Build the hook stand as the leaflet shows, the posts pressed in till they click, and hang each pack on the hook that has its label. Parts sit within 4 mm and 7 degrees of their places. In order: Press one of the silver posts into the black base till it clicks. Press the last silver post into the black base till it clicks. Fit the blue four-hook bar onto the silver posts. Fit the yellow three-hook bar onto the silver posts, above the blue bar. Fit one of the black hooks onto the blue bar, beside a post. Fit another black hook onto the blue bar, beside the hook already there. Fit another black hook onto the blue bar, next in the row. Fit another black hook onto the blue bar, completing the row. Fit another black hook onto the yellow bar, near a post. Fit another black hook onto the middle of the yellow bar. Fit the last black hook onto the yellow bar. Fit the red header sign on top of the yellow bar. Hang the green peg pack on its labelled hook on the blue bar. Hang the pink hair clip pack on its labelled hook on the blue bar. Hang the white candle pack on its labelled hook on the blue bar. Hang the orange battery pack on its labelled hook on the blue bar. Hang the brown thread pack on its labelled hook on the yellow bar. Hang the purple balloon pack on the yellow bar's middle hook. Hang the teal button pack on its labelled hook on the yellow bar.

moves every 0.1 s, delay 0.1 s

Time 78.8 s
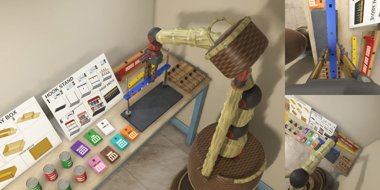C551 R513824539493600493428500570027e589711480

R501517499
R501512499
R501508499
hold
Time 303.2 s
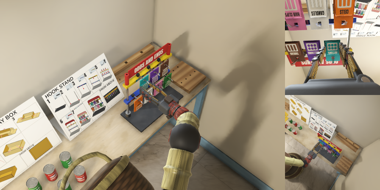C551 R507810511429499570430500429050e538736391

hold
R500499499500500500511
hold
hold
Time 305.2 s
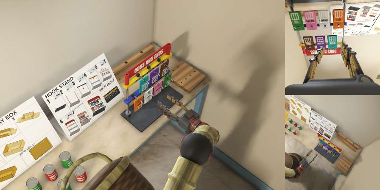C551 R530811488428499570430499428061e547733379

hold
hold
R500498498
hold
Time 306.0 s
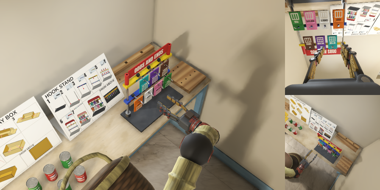C551 R530811488428499570430499428061e547733379

hold
hold
hold
hold
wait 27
done
